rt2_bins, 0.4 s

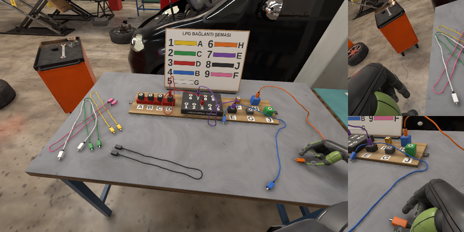R 253 -582 846, 23 61 -76, 94 -35 0, 12, tips 15 28 124, 15 66 125, 6 44 74, -10 41 66, -22 39 60. L 490 397 1036, 3 -16 -99, -98 -18 0, 12, tips 15 -28 124, 15 -65 125, 6 -44 74, -10 -40 66, -21 -39 60. Base. Head -16 45. Camera 98 -23 1377, 68 -20 -71, -28 -96 0

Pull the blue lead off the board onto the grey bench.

0 130 123 179 119 130 126 225 128 128 128 128 128 128 128 128 128 128 128 128 128 128 128 128 128 128 128 128 128 224 128 128 128 128 128 128 128 128 128 128 128 128 128 128 128 128 128 128 128 128
